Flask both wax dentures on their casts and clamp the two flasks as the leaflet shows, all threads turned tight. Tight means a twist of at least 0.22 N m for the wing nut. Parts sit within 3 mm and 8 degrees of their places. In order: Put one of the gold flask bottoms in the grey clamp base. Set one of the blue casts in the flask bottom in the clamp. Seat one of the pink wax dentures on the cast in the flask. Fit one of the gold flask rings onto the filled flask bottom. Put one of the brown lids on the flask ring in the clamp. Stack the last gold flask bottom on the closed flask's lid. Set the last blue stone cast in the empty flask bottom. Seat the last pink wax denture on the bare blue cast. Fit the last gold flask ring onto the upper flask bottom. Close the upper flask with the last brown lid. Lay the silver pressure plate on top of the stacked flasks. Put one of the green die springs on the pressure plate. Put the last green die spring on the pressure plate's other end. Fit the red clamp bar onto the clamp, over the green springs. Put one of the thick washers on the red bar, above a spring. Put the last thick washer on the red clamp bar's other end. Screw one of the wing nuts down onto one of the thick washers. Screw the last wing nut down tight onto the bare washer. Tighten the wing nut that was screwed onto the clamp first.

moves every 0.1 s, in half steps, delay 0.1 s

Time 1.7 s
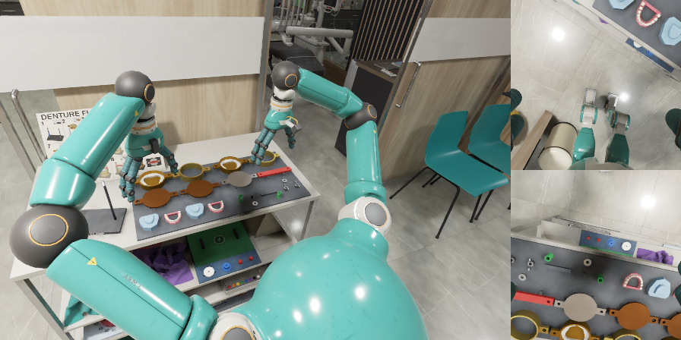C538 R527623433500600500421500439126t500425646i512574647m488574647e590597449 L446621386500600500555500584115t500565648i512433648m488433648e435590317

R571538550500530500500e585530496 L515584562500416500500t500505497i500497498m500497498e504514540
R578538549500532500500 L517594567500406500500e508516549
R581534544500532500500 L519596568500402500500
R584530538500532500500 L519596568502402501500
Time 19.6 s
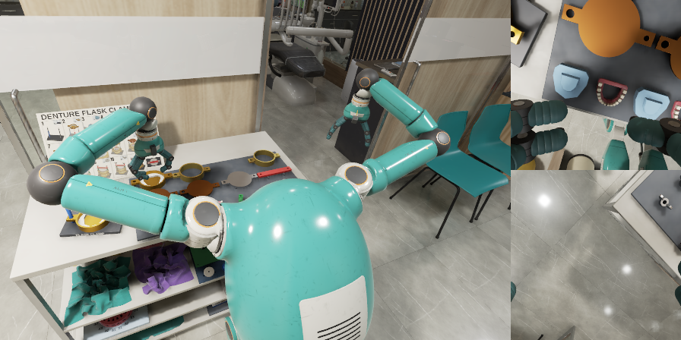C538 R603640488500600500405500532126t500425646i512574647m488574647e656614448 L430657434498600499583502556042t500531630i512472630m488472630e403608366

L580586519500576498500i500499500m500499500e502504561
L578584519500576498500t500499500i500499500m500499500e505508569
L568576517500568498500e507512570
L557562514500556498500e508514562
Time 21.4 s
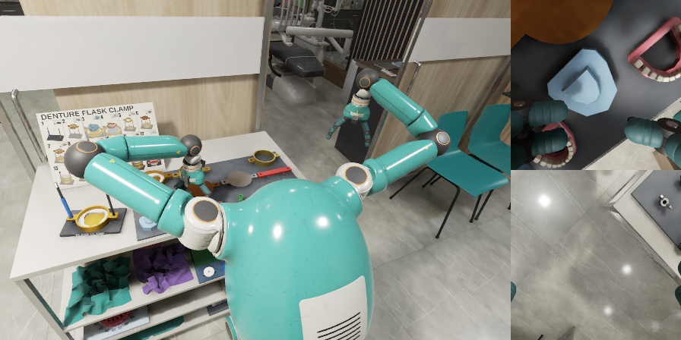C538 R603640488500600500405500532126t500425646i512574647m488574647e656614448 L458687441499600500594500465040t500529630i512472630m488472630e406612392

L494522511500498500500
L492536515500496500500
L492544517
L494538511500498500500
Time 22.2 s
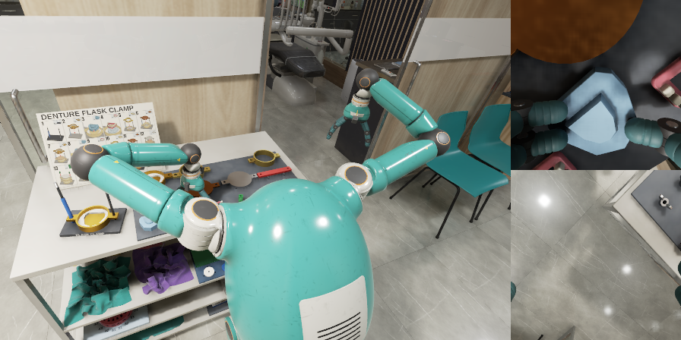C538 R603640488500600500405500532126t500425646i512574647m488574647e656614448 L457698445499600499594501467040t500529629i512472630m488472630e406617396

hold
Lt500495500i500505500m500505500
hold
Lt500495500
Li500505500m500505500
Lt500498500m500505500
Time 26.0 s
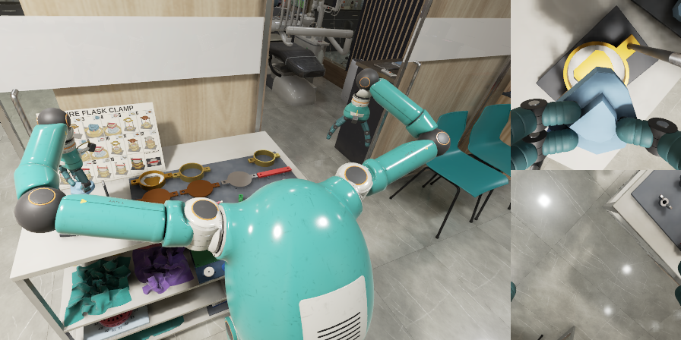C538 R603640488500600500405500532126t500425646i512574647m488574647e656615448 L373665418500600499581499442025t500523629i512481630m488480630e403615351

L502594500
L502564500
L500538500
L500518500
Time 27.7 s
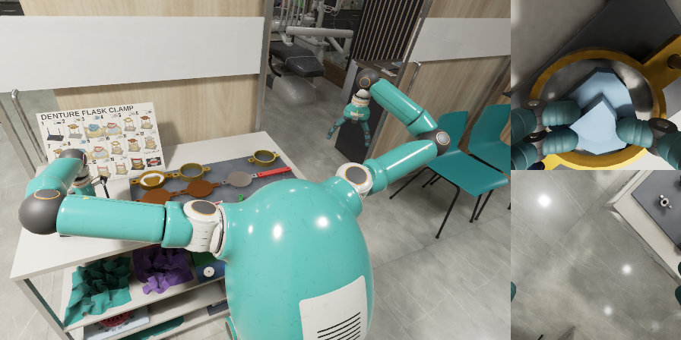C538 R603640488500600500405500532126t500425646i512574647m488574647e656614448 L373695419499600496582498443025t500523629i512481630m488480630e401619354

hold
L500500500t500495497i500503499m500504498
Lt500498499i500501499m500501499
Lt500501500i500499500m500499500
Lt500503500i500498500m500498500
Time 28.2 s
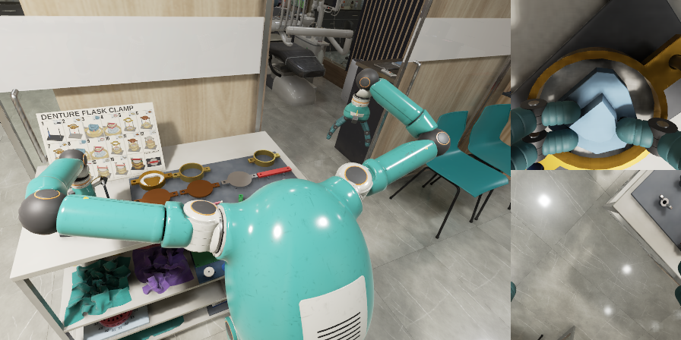C538 R603640488500600500405500532126t500425646i512574647m488574647e656614448 L373695419499600496582498443026t500523629i512481630m488480630e401619354

Lt500504500i500496500m500496500
Lt500504500i500494500m500495500
Lt500502500
Lm500498500
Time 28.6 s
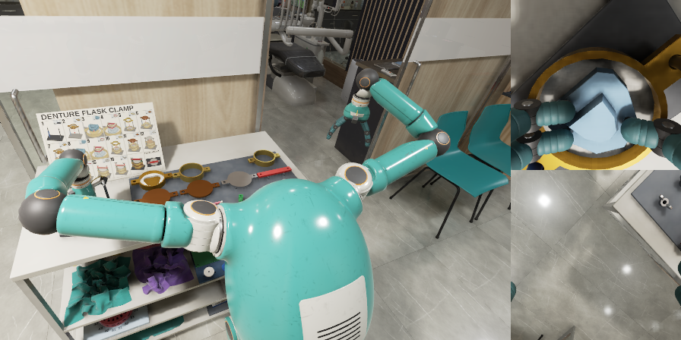C538 R603640488500600500405500532126t500425646i512574647m488574647e656614448 L373695419499600496582498443034t500527629i512476630m488476631e401619354

hold
Lt500499500
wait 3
L500488500t500495500i500505500m500505500
L500470500
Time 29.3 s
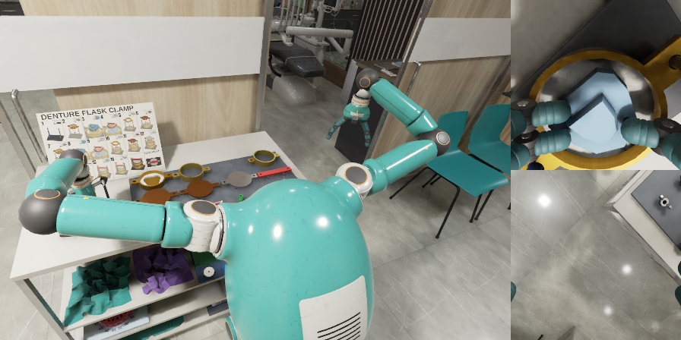C538 R603640488500600500405500532126t500425646i512574647m488574647e656614448 L373695419499600495582498443035t500526629i512475630m488475631e401619354

L500442500i500505500m500505500
L500418502t500498500i500504500m500504500
L500398500t500498500
L500384500t500498500
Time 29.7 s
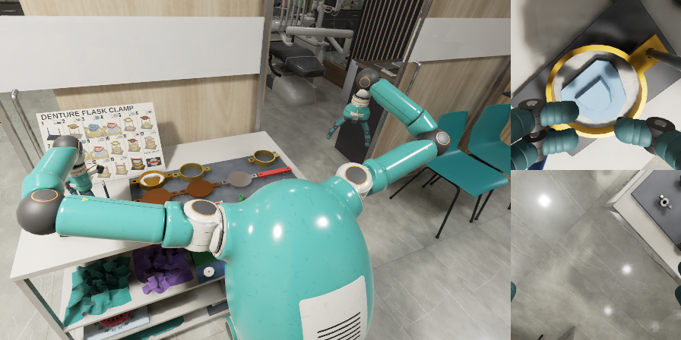C538 R603640488500600500405500532126t500425646i512574647m488574647e656614448 L373681419499600496582498443024t500521629i512481630m488481631e402618353

L500378500t500500499i500501500m500502500
L506380503500498500500t500499500m500501500
L527392508500486500500t500499500i500502500m500502500
L555414514500470500500t500499501i500500501m500499500
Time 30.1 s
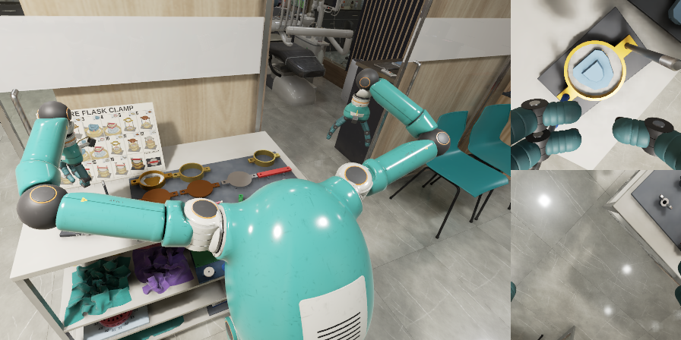C538 R603640488500600500405500532126t500425646i512574647m488574647e656614448 L375654419499600497584499445021t500520629i512482630m488482630e402615354

L588452520500454502500m500499500
L610486525502440502500i500499500m500499500
L620500526502436500500
L621504529502436498500e502488514
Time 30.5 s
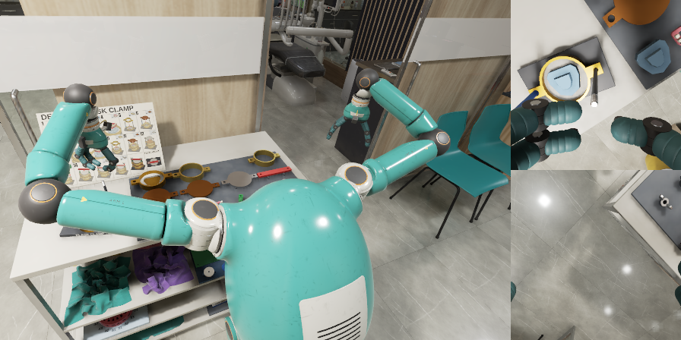C538 R603640488500600500405500532126t500425646i512574647m488574647e656614448 L395645424499600498598501480021t500520630i512482631m488482631e402613356

L619514528502436498500
L617526528502436498500
L612546525502438498500
L606560525502442498500
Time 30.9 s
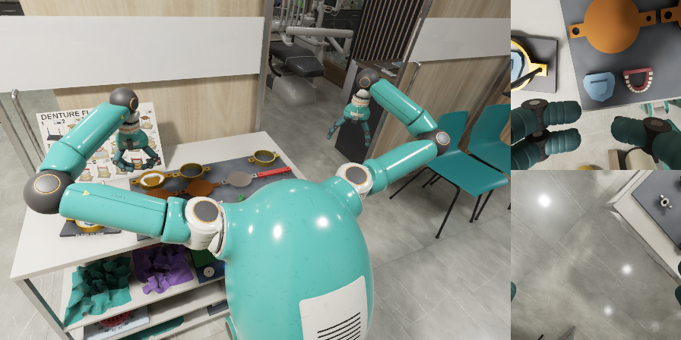C538 R603640488500600500405500532126t500425646i512574647m488574647e656615448 L421649430499600499596502528021t500520630i512482631m488482631e403611361

L600570524500446498500
L596578523500450498500
L592580521500450498500e503502565
L592580521500450498500e508502576
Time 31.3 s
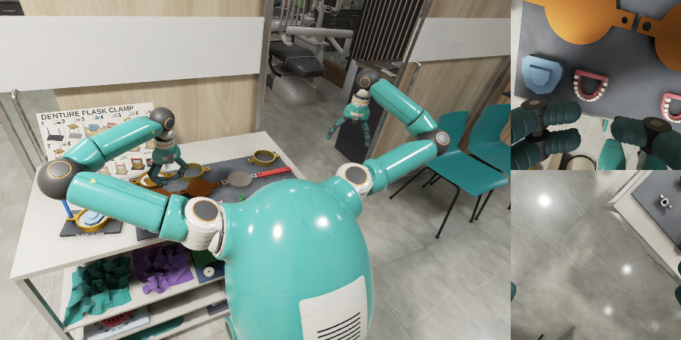C538 R603640488500600500405500532126t500425646i512574647m488574647e656615448 L442665436499600499578502563021t500520630i512482631m488482631e402612372

L592578521502450498500e513508584
L590578520502450498500
L578566517502456498500
L565556513500464498500
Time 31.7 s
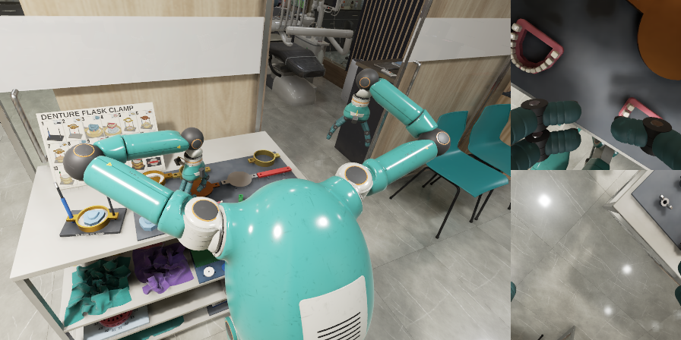C538 R603640488500600500405501532126t500425646i512574647m488574647e656614448 L462682440499600500550501587021t500520630i512482631m488482631e405613391

L545538510500476500500
L527522508500486500500
L512510502
L502502500502498498500
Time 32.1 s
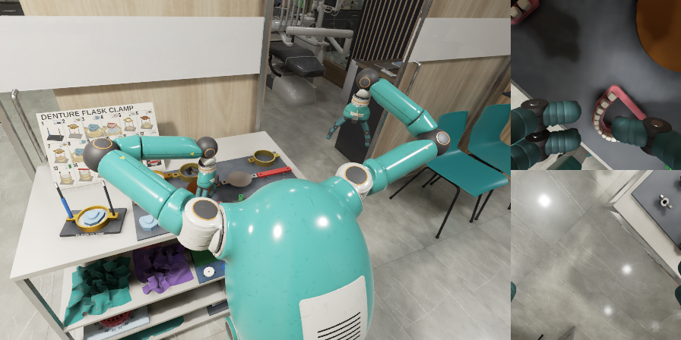C538 R603640488500600500405500532126t500425646i512574647m488574647e656614448 L471690442499600499535501594021t500520630i512482631m488482631e409617404

L500500500
L500500500500500500500
L500502500
L506508499
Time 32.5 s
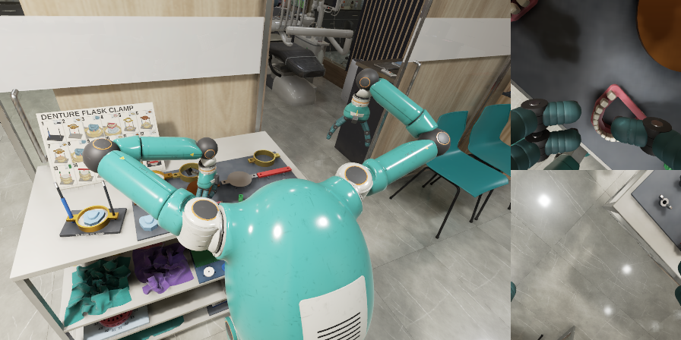C538 R603640488500600500405500532126t500425646i512574647m488574647e656614448 L471690442500600500535500594021t500520630i512482631m488482631e409617404

L517520496
L523536493e511514526
L525546491e514516532
L517540494
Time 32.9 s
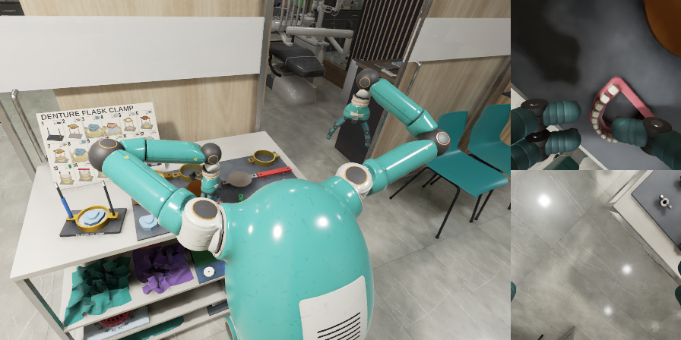C538 R603640488500600500405500532126t500425646i512574647m488574647e656615448 L475696441499600500535500594021t500520630i512482631m488482631e411619407

L506528499
L500514500
hold
hold
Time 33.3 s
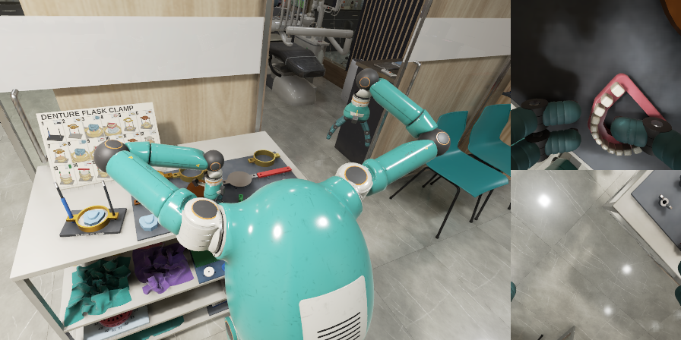C538 R603640488500600500405500532126t500425646i512574647m488574647e656614448 L477701441499600500535500594021t500519630i512482631m488482631e412622411

Lt500495500i500504500m500504500
Li500505500m500505500
Lt500495500i500505500m500505500
Lt500497500i500505500m500505500
Lt500497500i500505500m500505500
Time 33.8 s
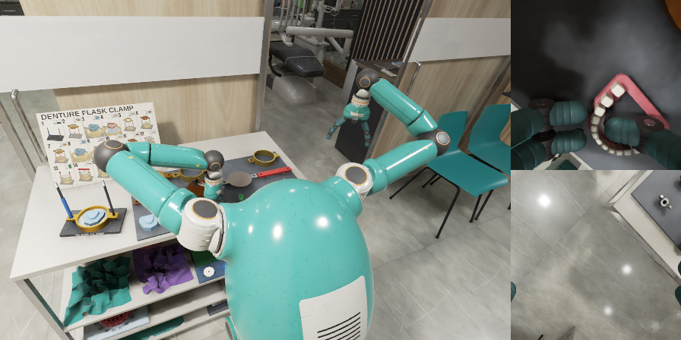C538 R603640488500600500405500532126t500425646i512574647m488574647e656614448 L477701441499600500535500594011t500514630i512486631m488487631e412622411

Lt500497500i500505500m500505500
Lt500496500i500505500m500505500
Lt500501500i500505500m500502500
Lt500500499i500500499m500501499
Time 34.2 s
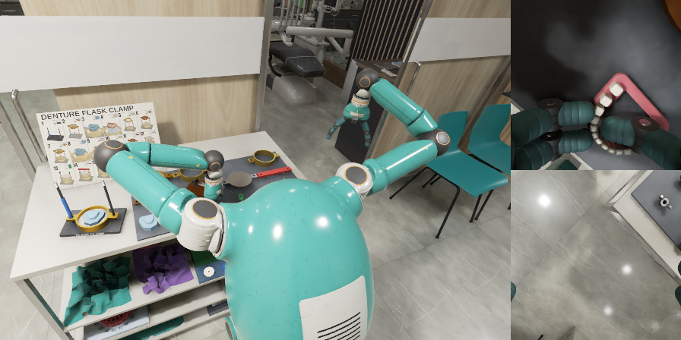C538 R603640488500600500405500532126t500425646i512574647m488574647e656614448 L477701441499600500535500594003t500512630i512492631m488491631e412622411

Lt500498497i500501498m500502498
Lt500496498
Lm500502499
Li500501500
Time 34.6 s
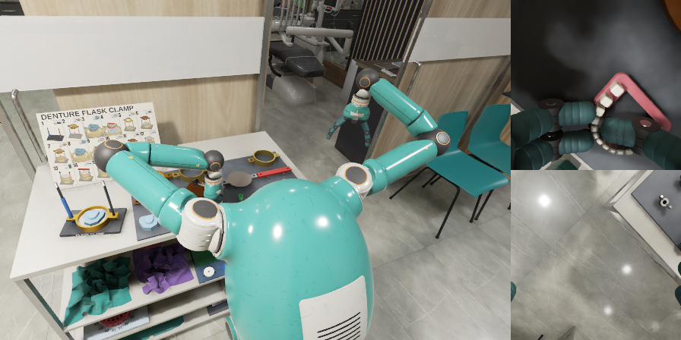C538 R603640488500600500405500532126t500425646i512574647m488574647e656614448 L477701441499600500535500594003t500512629i512492630m488491630e412622411

Lt500498499
hold
L500498500i500502499
L500486500
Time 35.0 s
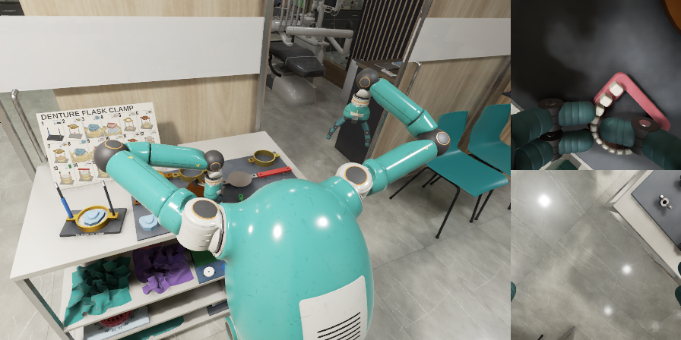C538 R603640488500600500405500532126t500425646i512574647m488574647e656614448 L477701441499600500535500594003t500511629i512492630m488491631e412622411

L498470500
L486446496
L467426493500502500500
L437420485500504500500
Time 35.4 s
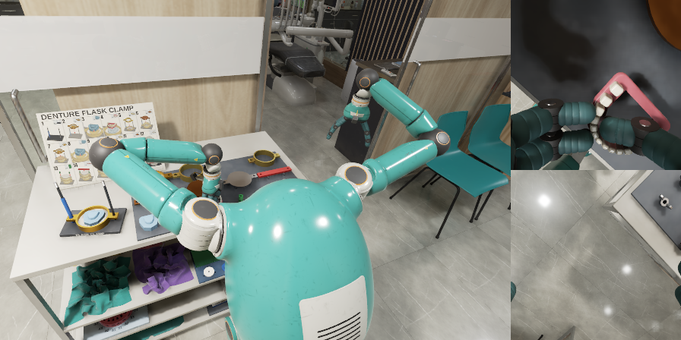C538 R603640488500600500405500532126t500425646i512574647m488574647e656614448 L474692441500600500535500594003t500511629i512492630m488491631e411619408

L414422478498506500500
L402426477498508500500m500503498
L400426476500508500500t500497498i500502499m500504498e481478386
L400426476500506502500
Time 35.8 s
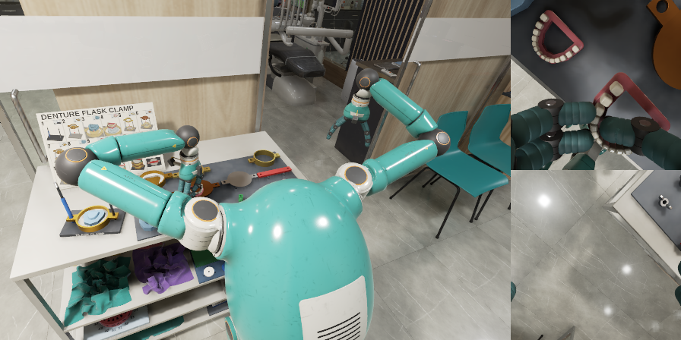C538 R603640488500600500405500532126t500425646i512574647m488574647e656614448 L455674436500600500539500592003t500511629i512492630m488491631e404613386

L400428476498508502500i500503499
L400430476498508502500
L398430476500508502500
L392440475500508502500
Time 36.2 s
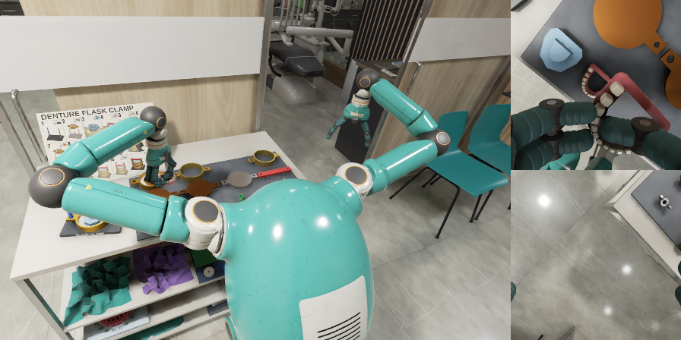C538 R603640488500600500405500532126t500425646i512574647m488574647e656615448 L433658430500600500544500590003t500512629i512492630m488491631e402611365

L388452475500508500500
L382468474498508500500
L381482472498508502500
L379492471500510502500
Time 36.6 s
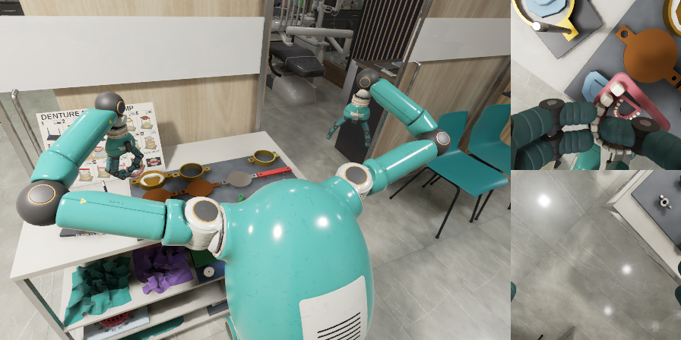C538 R603640488500600500405500532126t500425646i512574647m488574647e656614448 L408649424501600499550500587003t500512629i512492630m488491631e403612354

L377496471500510502500
L375500471499510504500
L382510474499508504500
L412548480500506502500
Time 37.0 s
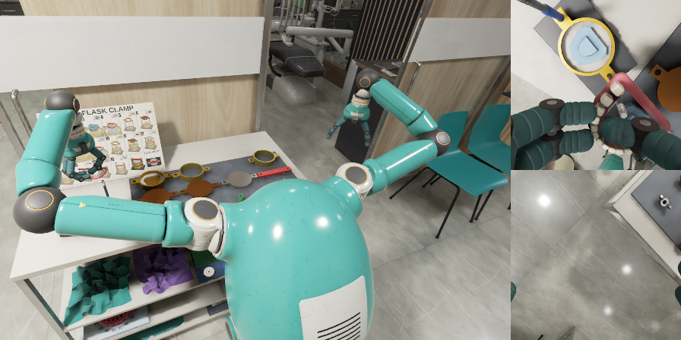C538 R603640488500600500405500532126t500425646i512574647m488574647e656614448 L381648416501600499556500583003t500512629i512492630m488491631e403614350

L445590488500504502500
L473614494
L492622499
L500612500
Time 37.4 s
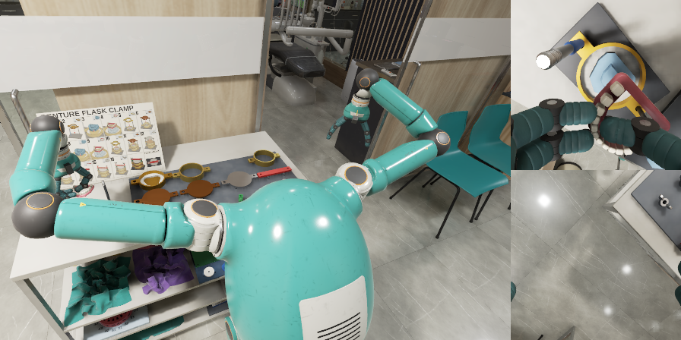C538 R603640488500600500405500532126t500425646i512574647m488574647e656614448 L370668414500600498558501581003t500512629i512492630m488491631e403615349

L500596500
L500568500
L500540500
L502518500t500497499i500502499
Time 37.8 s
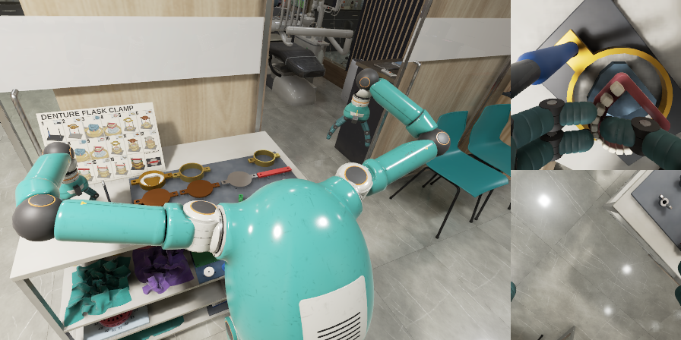C538 R603640488500600500405500532126t500425646i512574647m488574647e656615448 L370686414500600498558502581003t500512629i512493630m488491631e403617348

Lt500498499i500501499m500503498
hold
hold
L500508500498502498500
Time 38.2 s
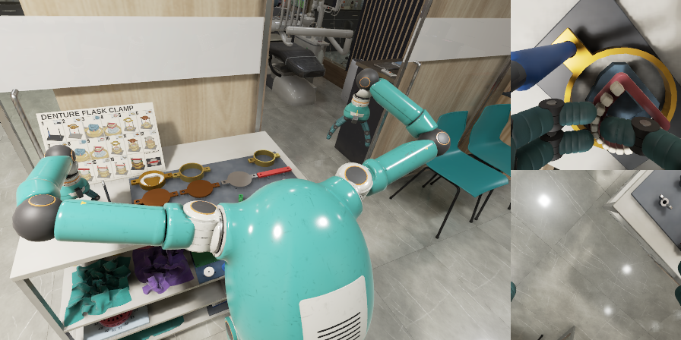C538 R603640488500600500405500532126t500425646i512574647m488574647e656614448 L370688414499600499558501581003t500512629i512492630m488491631e403617348

L500516500499504496500
L500520500498504498500
L500522500
L500520500
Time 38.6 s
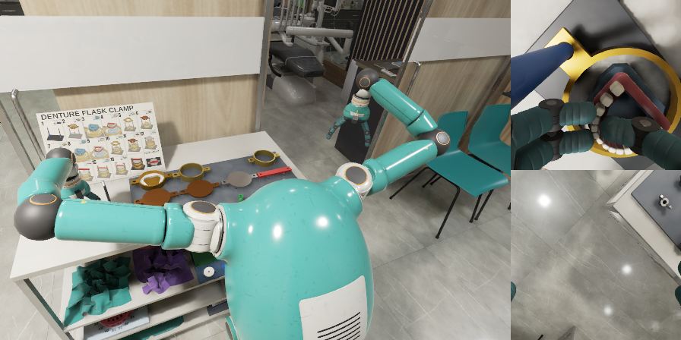C538 R603640488500600500405500532126t500425646i512574647m488574647e656614448 L370691414501600497560501580003t500512629i512492630m488491630e402618349

L500514500500500498500
hold
L500502500500500500500
hold
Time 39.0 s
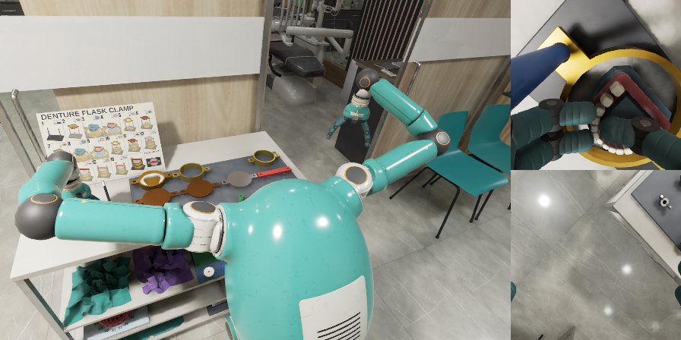C538 R603640488500600500405500532126t500425646i512574647m488574647e656614448 L370694414502600497560501580003t500512629i512492630m488491630e402619350

hold
Lt500499500i500501500m500502499
Lt500499500i500501500m500501500
Lt500502500i500498500m500498500
Lt500503500i500497500m500497500
Lt500504500i500496500m500495500
Lt500505500i500494500m500495500
Lm500496500
